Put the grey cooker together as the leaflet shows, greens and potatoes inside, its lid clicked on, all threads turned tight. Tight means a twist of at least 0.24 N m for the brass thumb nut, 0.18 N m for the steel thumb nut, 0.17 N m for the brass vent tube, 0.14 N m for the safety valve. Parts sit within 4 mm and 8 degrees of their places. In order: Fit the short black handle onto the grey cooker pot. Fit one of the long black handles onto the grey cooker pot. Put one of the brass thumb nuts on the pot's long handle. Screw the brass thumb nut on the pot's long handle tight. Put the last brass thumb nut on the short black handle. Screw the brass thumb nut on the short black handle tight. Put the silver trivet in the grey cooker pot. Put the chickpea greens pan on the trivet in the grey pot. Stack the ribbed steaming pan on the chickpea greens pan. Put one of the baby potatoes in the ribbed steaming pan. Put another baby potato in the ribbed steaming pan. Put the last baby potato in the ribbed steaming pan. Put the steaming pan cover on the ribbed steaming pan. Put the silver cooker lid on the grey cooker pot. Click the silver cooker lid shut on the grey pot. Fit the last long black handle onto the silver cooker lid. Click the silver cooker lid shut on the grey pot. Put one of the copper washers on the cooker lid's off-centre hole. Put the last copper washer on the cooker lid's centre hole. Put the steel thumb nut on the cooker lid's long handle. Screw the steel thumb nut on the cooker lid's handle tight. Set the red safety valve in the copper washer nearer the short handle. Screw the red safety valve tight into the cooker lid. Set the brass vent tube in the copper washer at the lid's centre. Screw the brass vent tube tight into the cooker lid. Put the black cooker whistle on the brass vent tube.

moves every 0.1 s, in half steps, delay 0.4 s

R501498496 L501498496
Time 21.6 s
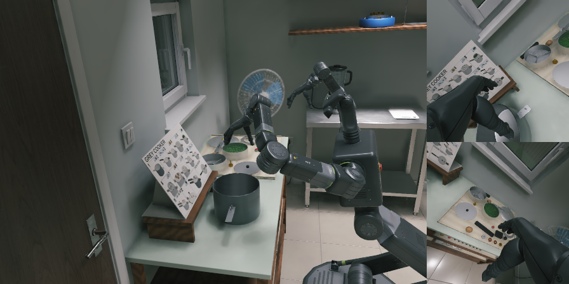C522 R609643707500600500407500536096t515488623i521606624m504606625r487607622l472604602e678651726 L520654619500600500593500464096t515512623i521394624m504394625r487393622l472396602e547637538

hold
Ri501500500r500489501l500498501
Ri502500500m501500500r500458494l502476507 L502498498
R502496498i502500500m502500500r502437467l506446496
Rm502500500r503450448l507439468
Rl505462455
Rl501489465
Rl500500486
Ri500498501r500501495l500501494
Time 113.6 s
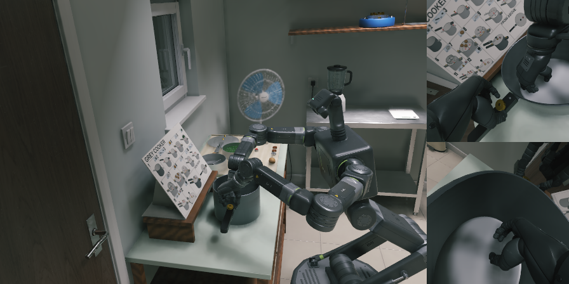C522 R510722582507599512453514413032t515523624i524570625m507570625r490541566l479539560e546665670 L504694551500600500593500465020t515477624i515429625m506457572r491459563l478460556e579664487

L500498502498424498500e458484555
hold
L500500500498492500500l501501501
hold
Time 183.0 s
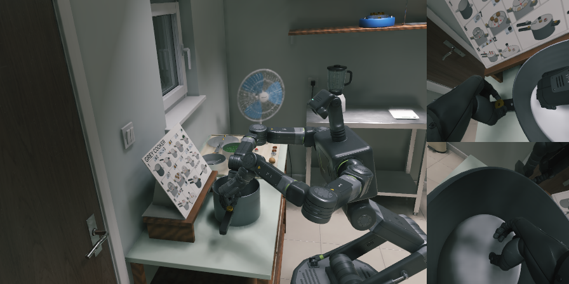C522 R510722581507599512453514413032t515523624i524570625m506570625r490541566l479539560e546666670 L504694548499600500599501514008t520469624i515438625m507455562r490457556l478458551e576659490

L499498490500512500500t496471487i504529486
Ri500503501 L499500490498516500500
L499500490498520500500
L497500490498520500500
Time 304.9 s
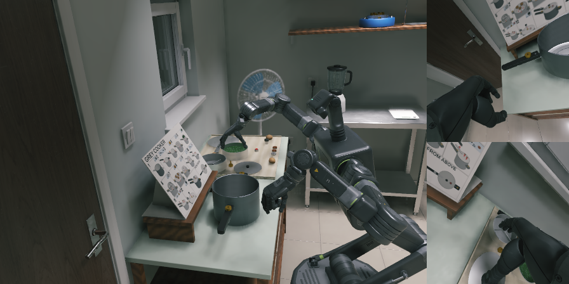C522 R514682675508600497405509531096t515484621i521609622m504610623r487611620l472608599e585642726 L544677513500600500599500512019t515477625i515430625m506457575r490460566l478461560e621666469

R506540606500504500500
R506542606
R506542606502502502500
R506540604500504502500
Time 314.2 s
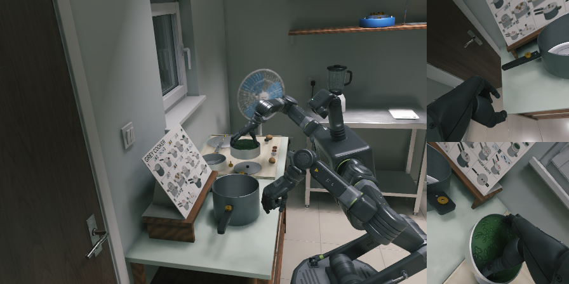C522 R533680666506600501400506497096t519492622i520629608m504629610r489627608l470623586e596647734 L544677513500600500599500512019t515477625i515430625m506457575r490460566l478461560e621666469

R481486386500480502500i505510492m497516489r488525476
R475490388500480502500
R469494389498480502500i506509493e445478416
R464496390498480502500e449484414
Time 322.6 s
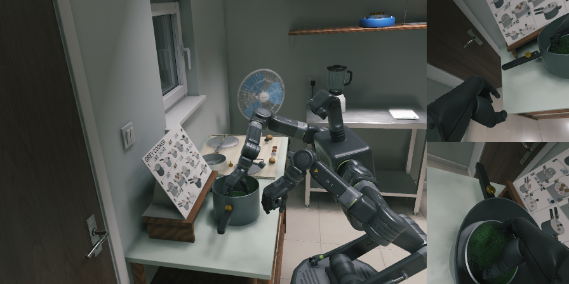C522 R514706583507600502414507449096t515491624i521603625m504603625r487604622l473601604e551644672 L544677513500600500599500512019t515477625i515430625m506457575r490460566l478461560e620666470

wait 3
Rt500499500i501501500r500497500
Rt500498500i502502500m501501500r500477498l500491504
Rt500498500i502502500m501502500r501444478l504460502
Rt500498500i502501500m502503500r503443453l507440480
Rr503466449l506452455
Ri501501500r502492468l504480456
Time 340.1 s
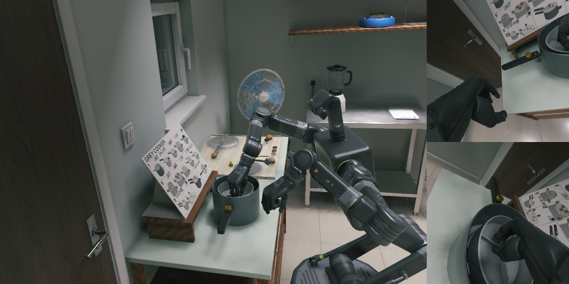C522 R515703582496600503429499429000t515541624i524554625m505554625r490543556l478541551e551644676 L544677513500600500599500512019t515477625i515430625m506457575r490460566l478461560e620666470

hold
hold
hold
hold
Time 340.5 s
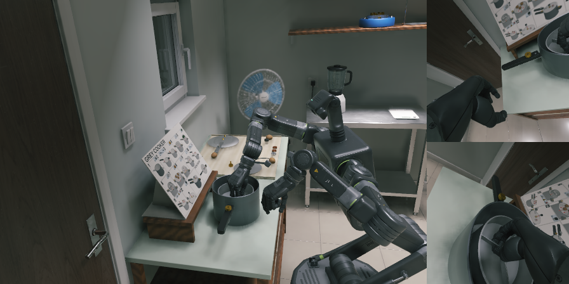C522 R515705582496600503429499429000t515541624i524554625m505554625r490543556l478541551e551645675 L544677513500600500599500512019t515477625i515430625m506457575r490460566l478461560e620666470

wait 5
R502498502t501509497i499495499m500495498
Rt500501500i500499500m500499500
Rt500499500i500501500m500501500
Rt500499500i500502500m500502500
Rt500498499i500502499m500502499
Rt500497500i500503500m500503500
Rt500490500i500508500m500508500r500500503l500500502
Rt500489500r500499504l500499503
Rt501489500i500506500m501505500r500498507l501498506
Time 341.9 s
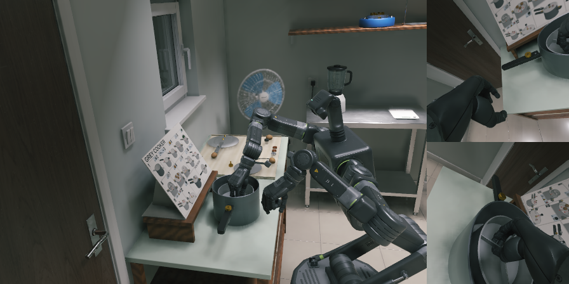C522 R515706582496600503429499429002t515539624i524556625m505556625r490543556l478541551e551646675 L544677513500600500599500512019t515477625i515430625m506457575r490460566l478461560e620666470

Rt501492500
R502488500r500500503l500500503e503490496
R502472500t500499500r500499503l500500503e507480495
R502444502t500510499i499498500m500497499r500499502l500500501
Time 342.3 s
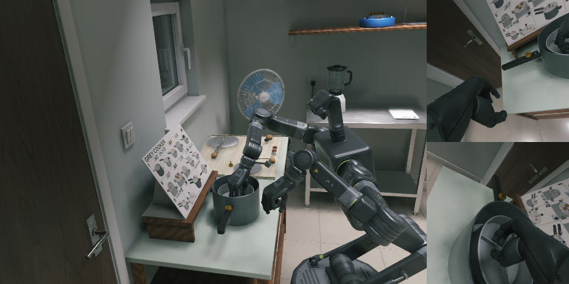C522 R515706582496600503429499429018t515530624i524563625m505563625r490542559l478541554e551646675 L544677513500600500599500512019t515477625i515430625m506457575r490460566l478461560e620666470

R501414504t501518497i499494499m500493498r500500498l501500498
R499404522498502500500t500502500i500500501m500501500r500500501l500500501
R492404543498506498500i500502501
R486426573498510498500t499487502i500509501m500510501l500500502e525476552
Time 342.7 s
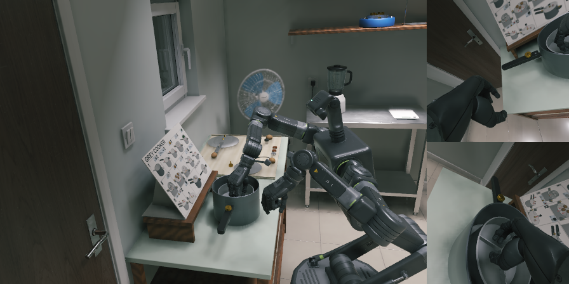C522 R515702582496600503429499429024t515525624i524564625m506564625r490540565l479540559e551644675 L544677513500600500599500512019t515477625i515430625m506457575r490460566l478461560e620667470

R483460595498512498500t500486501i500513500m500513501e527490570
R481490610497514495500t500483501i500516500m500516501e527506582
R478506616497516495500t500485500i500515500m500514500
R478514614496516497500
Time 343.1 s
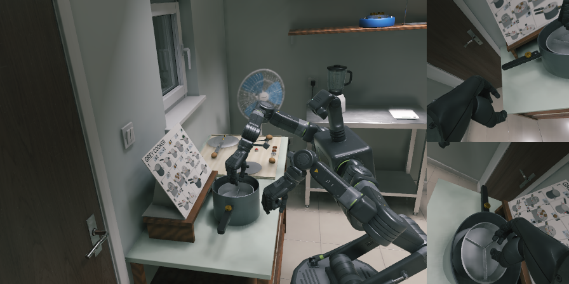C522 R514684588497600502427499431018t515531623i523564626m506564625r490540566l478539559e555638679 L544677513500600500599500512019t515477625i515430625m506457575r490460566l478461560e620666470

R481516612496516497500
R481516612496516497500t500498500e535524569
R479514612498516498500m500501500
R479512612498516498500
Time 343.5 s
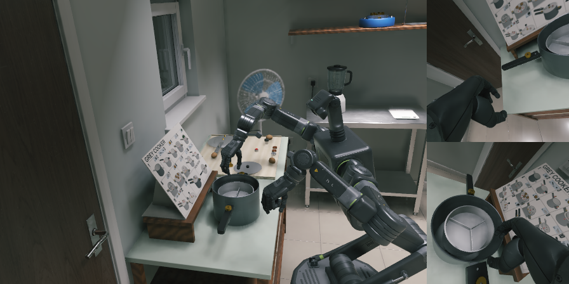C522 R510682610499600500421499439055t515512624i523582626m506582626r490540566l479540560e561638695 L544677513500600500599500512019t515477625i515430625m506457575r490460566l478461560e620666470

R481514612497516495500
R480514614496516497500e541526552
R478516614496516497500e544522548
R479514612496516497500
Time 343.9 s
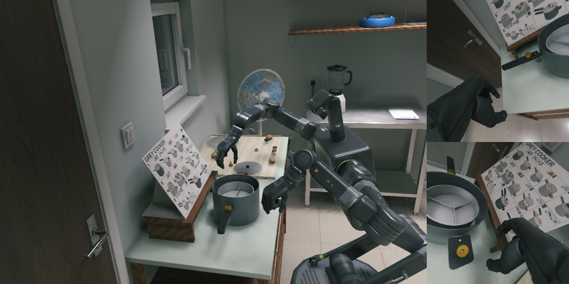C522 R505686632500600497414499449060t515509624i523584626m506584625r490540566l479540560e568644711 L544677513500600500599500512019t515477625i515430625m506457575r490460566l478461560e620666470

R481514612496516497500
R481514612496516499500
R479514612496516499500
R479514610496516499500e527520524
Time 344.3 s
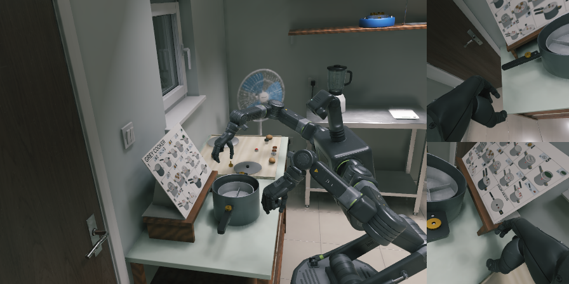C522 R500689656502600494409499459060t515509624i523584626m506584625r490540566l479540560e576650722 L544677513500600500599500512019t515477625i515430625m506457575r490460566l478461560e620666469

R481514612496516497500e524514517
R481514612496516499500e520514515
R481516612496516499500e516514512
R479516610496516499500
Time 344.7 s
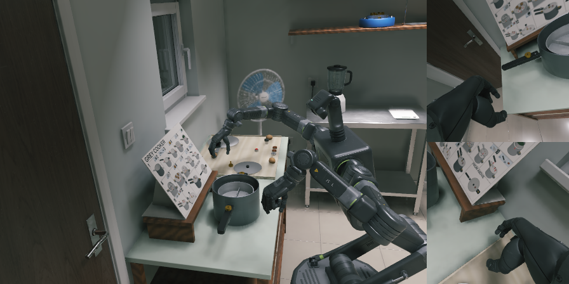C522 R496692679502600491405500470060t515509624i523584626m506584625r490540566l479540560e584656730 L544677513500600500599500512019t515477625i515430625m506457575r490460566l478461560e620666469

R479512610496516499500
R479512612496516499500
R481514612498516500500
R482526603498514500500
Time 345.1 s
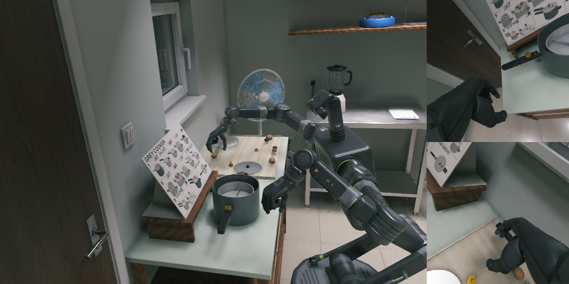C522 R491696702502599487402500481060t515509624i523584626m506584625r490540566l479540560e588659733 L544677513500600500599500512019t515477625i515430625m506457575r490460566l478461560e620666469

R485544583498512500500e481516491
R490552555498508500500e491514493
R496548528
R501532506
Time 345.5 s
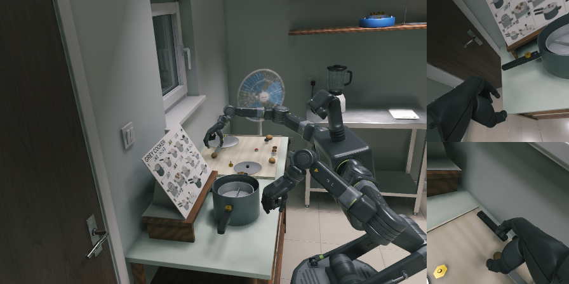C522 R487699725502599484400500492060t515509624i523584626m506584625r490540566l479540560e587662733 L544677513500600500599500512019t515477625i515430625m506457575r490460566l478461560e620666470

hold
hold
hold
hold
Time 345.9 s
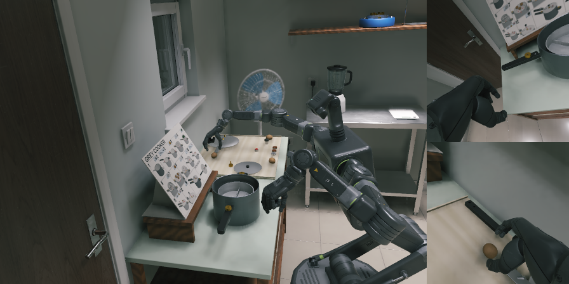C522 R484710735501598482400501496060t515509624i523584626m506584625r490540566l479540560e584665732 L544677513500600500599500512019t515477625i515430625m506457575r490460566l478461560e620666470

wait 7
R500498498
R501498496
hold
hold
R502496500
hold
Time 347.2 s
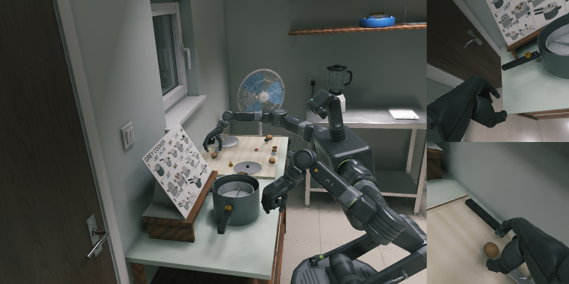C522 R485711734501598483400500496060t515509624i523584626m506584625r490540566l479540560e584666732 L544677513500600500599500512019t515477625i515430625m506457575r490460566l478461560e620666470

R502500500500506502500
R502504500500514502500
R504508503500518500500
R504508503500514500500
R502508502500510500500
R502508500
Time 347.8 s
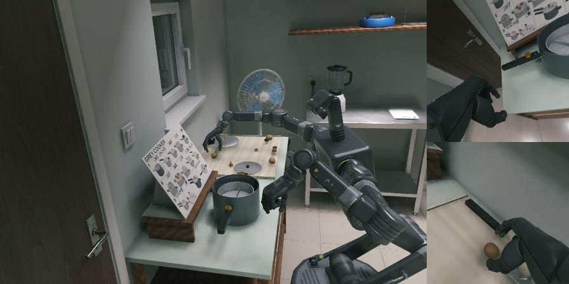C522 R484711734500598482400500498060t515509624i523584626m506584625r490540566l479540560e585666732 L544677513500600500599500512019t515477625i515430625m506457575r490460566l478461560e620666470

R502510500
R502510500
R502508500
R502508498
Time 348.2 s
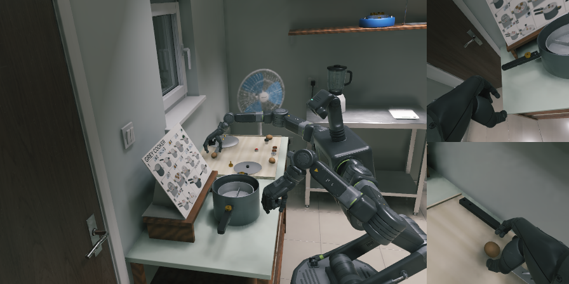C522 R484713735499598482400500508060t515509624i523584626m506584625r490540566l479540560e587666733 L544677513500600500599500512019t515477625i515430625m506457575r490460566l478461560e620666470

R502508498
R502510498
R502508500
R502508500
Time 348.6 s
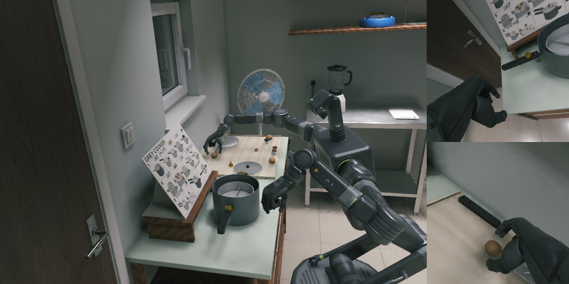C522 R484715735499598482400500509060t515509624i523584626m506584625r490540566l479540560e587667733 L544677513500600500599500512019t515477625i515430625m506457575r490460566l478461560e620666470

R502506500
hold
hold
Rt500503500i500498500m500497500
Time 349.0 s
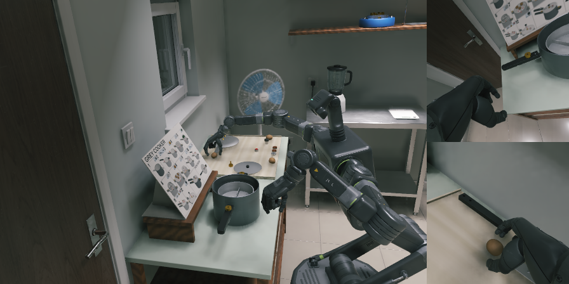C522 R485718735499598482400500509060t515509624i523584626m506584625r490540566l479540560e587668733 L544677513500600500599500512019t515477625i515430625m506457575r490460566l478461560e620666470

Rt500509500i500493500m500492500
Rt500512500i500489500m500488500
Rt500511500i500489500m500488500
Rt500502500i500496500m500499500
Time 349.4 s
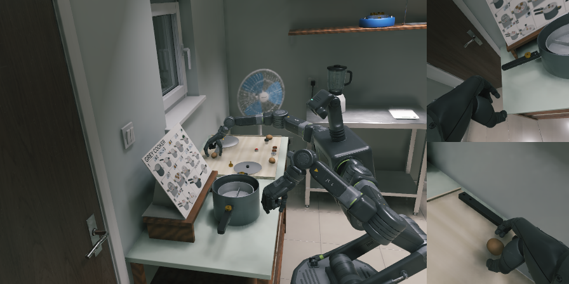C522 R485719735499598482400500509060t515509624i523584626m506584625r490540566l479540560e587668733 L544677513500600500599500512019t515477625i515430625m506457575r490460566l478461560e620666470

Rt500504499i500497499m500498499r500500499l500500499
Rt501508499i500496499m500496499r500500497l500500497
Rt501513498i500493499m500493499l501500497
Rm500493498r500500497
